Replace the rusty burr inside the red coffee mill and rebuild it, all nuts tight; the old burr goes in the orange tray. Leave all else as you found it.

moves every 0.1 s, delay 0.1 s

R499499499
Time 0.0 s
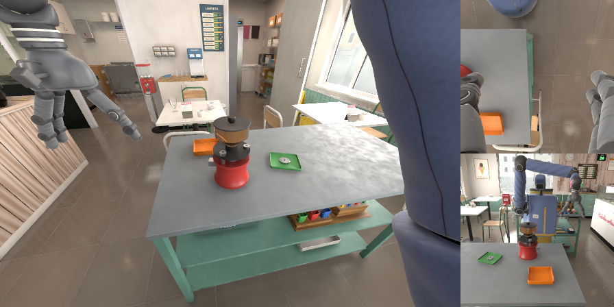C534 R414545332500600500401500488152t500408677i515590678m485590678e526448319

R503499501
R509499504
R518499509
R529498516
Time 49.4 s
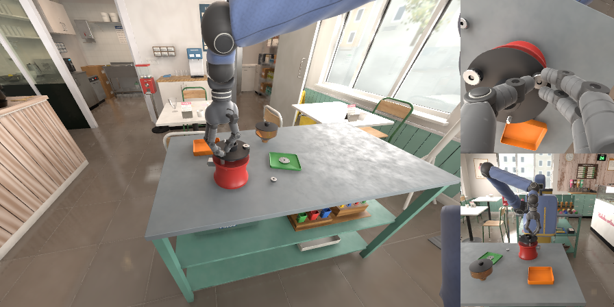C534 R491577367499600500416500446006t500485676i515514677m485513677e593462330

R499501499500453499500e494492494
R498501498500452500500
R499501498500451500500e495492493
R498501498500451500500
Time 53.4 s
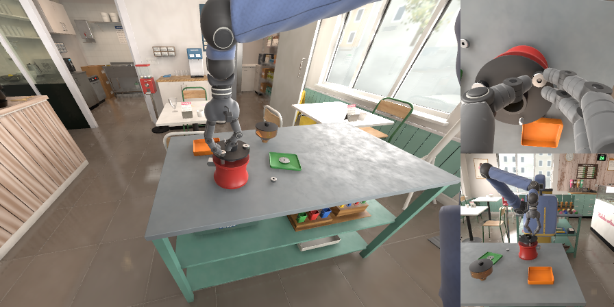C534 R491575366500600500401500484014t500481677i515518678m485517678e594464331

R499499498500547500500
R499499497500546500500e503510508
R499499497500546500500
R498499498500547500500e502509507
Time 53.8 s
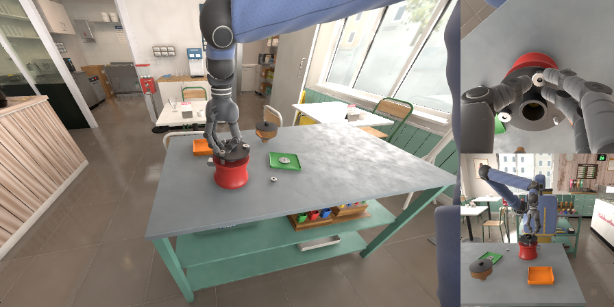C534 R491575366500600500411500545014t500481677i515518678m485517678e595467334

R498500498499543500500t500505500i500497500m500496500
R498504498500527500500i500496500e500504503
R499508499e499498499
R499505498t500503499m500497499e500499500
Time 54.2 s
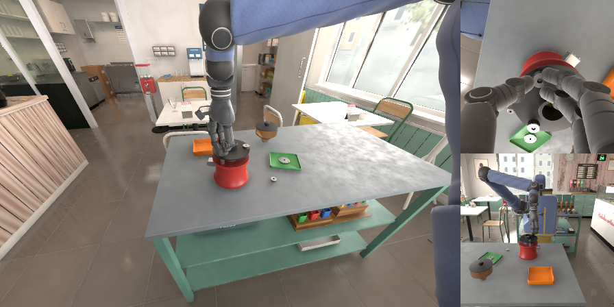C534 R491576365500600500451500587009t500484677i515516678m485515678e595470336

Rt500501500i500498501m500499500e501502501
Ri500498500
R499502499i500497500m500498500
R499502499499496500500
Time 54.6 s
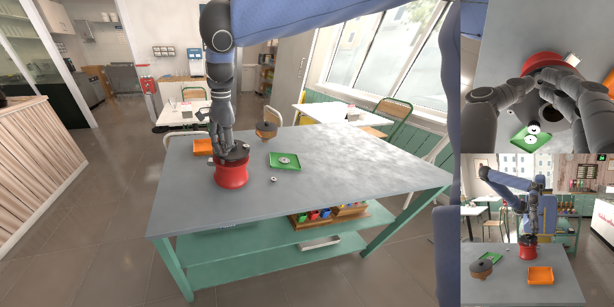C534 R491577366500600501452499588007t500485677i515514678m485514678e595469336

R500502499499480500500
R500502499500462500500e499495496
R500502499500454500500i500497500
R500502499500453499500e498494495
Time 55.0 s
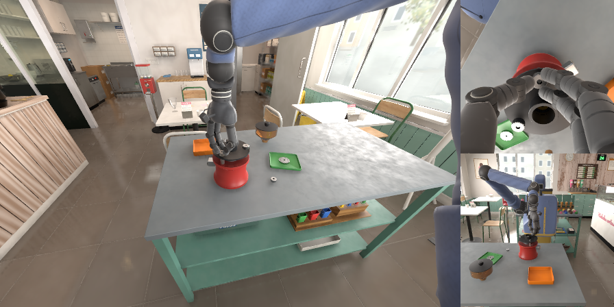C534 R491577366499600500428500569006t500485677i515514678m485513678e595467335

R500502499500452499500t500501499i500497499m500498500
R499502499500452500500i500497499e497493495
R499502499500453500500i500497499
R500502499500452500500t500502499i500497499e497493495
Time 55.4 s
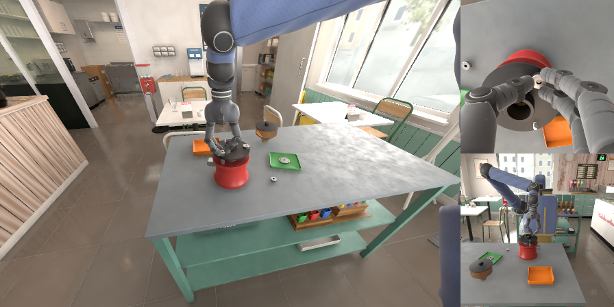C534 R491577366500600500400500506006t500484677i515513678m485513678e593464332

R500502499500452500500
R499502499500453500500t500503499e495493495
R499502499500453499500
R499502499501453499500
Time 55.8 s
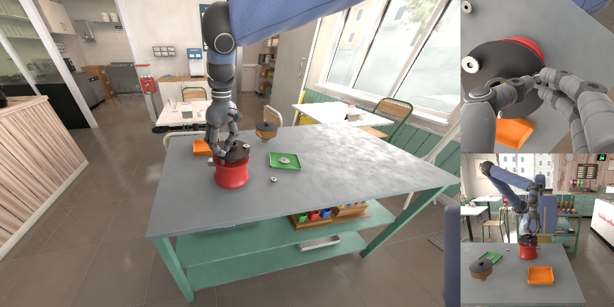C534 R491577367499600500427499432006t500484677i515513678m485512678e592460329

R499502499500452500500t500504499m500500499e495493493
R499502499500451500500
R499502499500450500500m500501500e493492493
R498502498500451500500t500505499
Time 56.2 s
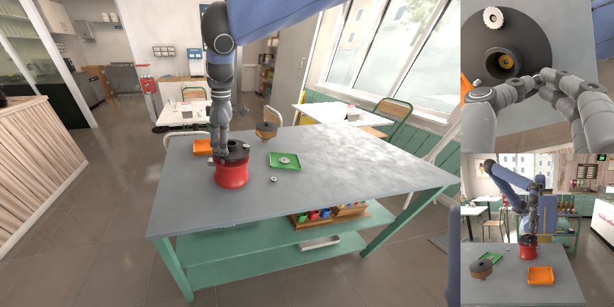C534 R491577367500600500491500400006t500484677i515513678m485513677e589456325

R498502498501451500500e492491493
R498502498501451500500
R498502497500450500500
R499502497500450500500t500505499i500498500e492492492
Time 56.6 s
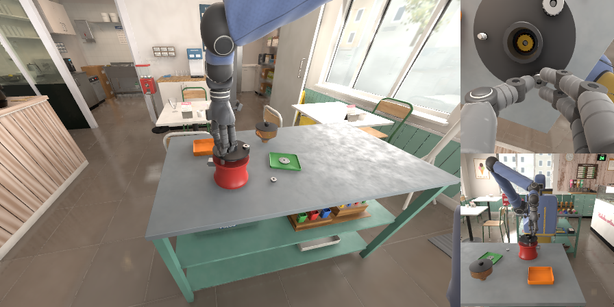C534 R490577367500600500553500415006t500485677i515513678m485513678e586451321

R499502497500450500500
R499502497500451500500m500500501e491492491
R499502497500451500500
R499502496500450500500
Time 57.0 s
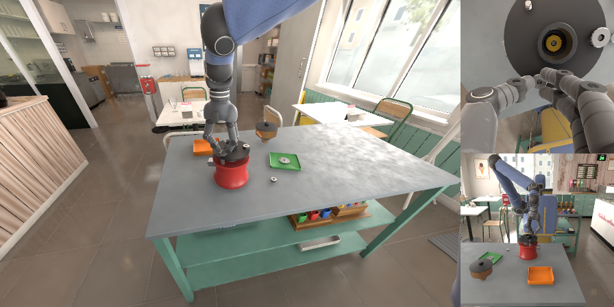C534 R490577367500600500599500483006t500485677i515514678m485513678e582446316

R500502497500450500500t500505498i500497499e491492491
R500502497500450500500m500499500
R500501497500456500500t500500498i500501499m500504500
R500496498500473500500t500499499i500502499m500505500
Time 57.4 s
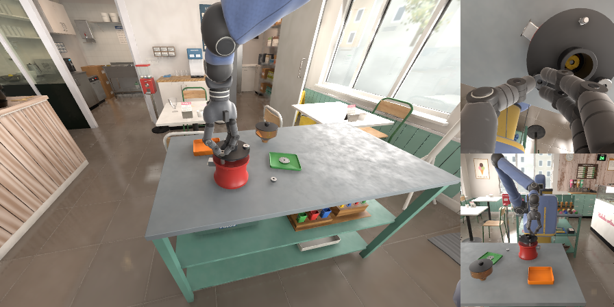C534 R490576366500600500584500554006t500486677i515514679m485514679e578442311

R500492498500495500500t500498499i500503499e509506506
R499493499500520500500t500497500m500503500e524523527
R499497500500539500500t500496501m500500499e522526530
R499500501500546500500i500501501
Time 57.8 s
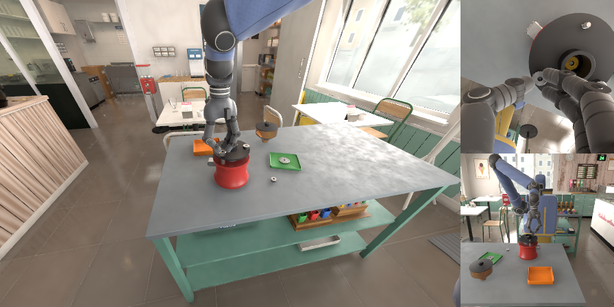C534 R490574366500600500584500555011t500484676i515516677m485518679e583445315

R498499500500547499500
R498498499500548499500e505511512
R499499499500549500500
R500499500500548500500e507511511
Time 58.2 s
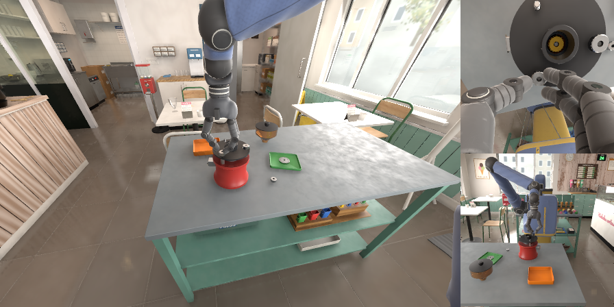C534 R490574366500600500597500476014t500481677i515517678m485517678e587451321

R500500500500548500500
R500499500500548500500e505510510
R500499500500548500500
R500499499500548500500e505511510
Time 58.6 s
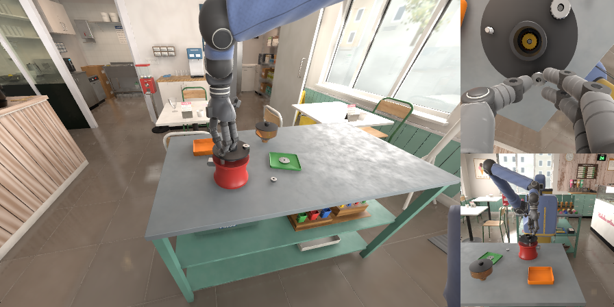C534 R490574367500600500555500416014t500481677i515517678m485517678e589456325

R500499499499548500500
R500499499499548500500e505511509
R501500499500548499500
R500499498500547499500e504508507
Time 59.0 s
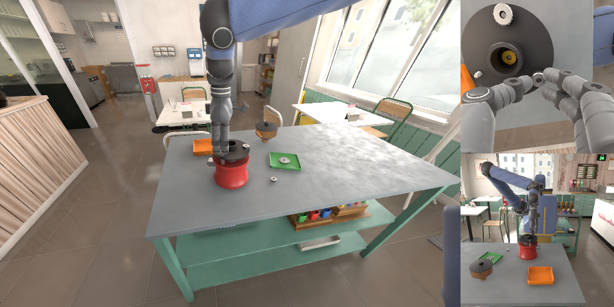C534 R491574367500600500484500401014t500481677i515517678m485517678e592460329

R500499498500545500500e502503502
R500499498500543500500
R500499498500545500500e504507506
R500499498500546500500
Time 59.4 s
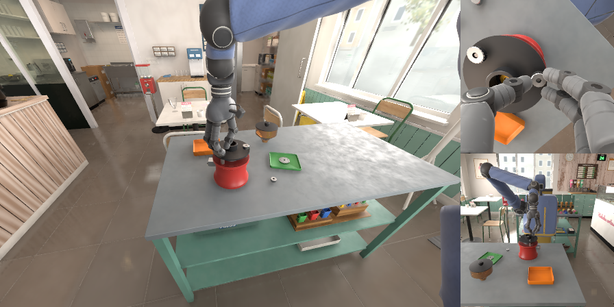C534 R491574367500600500425500434014t500481677i515517678m485517678e593463331

R499498498500546500500
R499499498500546500500e504510507
R499500497500546500500
R499499497500547500500e503509507
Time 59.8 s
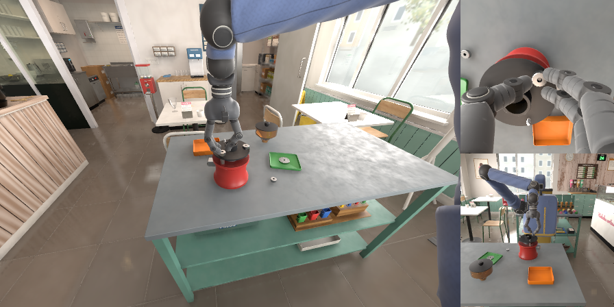C534 R491575366500600500400500491014t500481677i515517678m485517678e595466333

R499499498500547500500
R499499498500546500500e502509507
R499499498499546500500
R498499498500544500500t500503500i500496500m500498501e502508506
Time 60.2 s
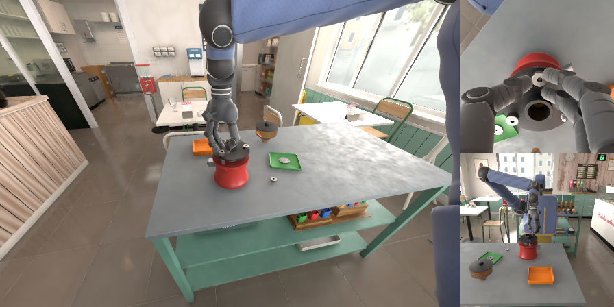C534 R491575366500600500424500565014t500481677i515517678m485517678e596470336

R498504498500529500500t500504500m500496501e500504503
R499508498500510500500e499500500
R499506498t500503499i500497499m500498499
Rt500501500i500499500m500498500
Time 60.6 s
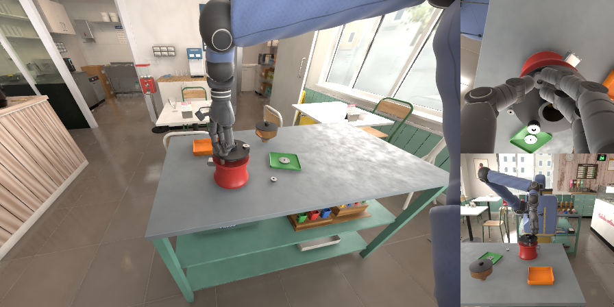C534 R491577366500600500452500588007t500485677i515514678m485515678e596471337

Ri500499500
Rm500499500
R499502499500497500500t500504499i500497499m500497499
R500502499500482500500t500505498i500496499m500496498
R500502499500464499500m500497499e499496497
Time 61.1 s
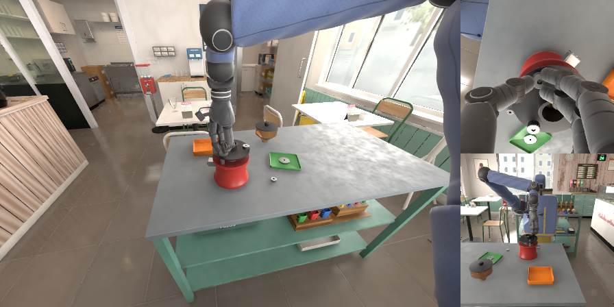C534 R491577366499600501450499587007t500485677i515514678m485514678e596471337

R500502499500454499500
R500502499500452499500e498493495
R500502500500453500500
R500502500500452500500e498494495
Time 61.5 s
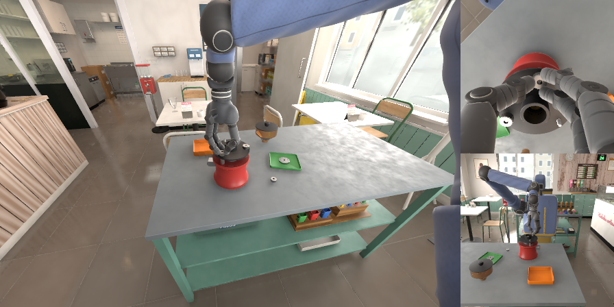C534 R491577366500600500413500550006t500486676i515514678m485514678e595468335

R499502500500452499500
R499502499500452499500e495493495
R499502499500452500500
R499502499500453500500e496493495
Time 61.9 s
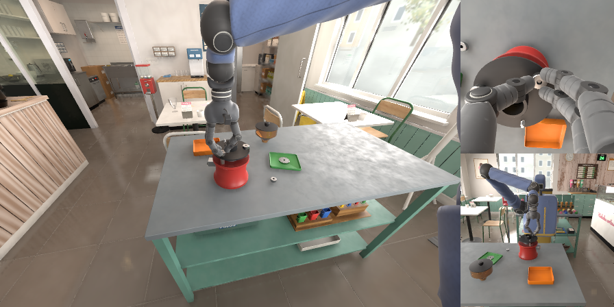C534 R491577367500600500404500472006t500485676i515513678m485514678e593464332

R499501499500453499500
R498502499500452499500e494492494
R498502499500451500500
R498501498500451500500e496493494
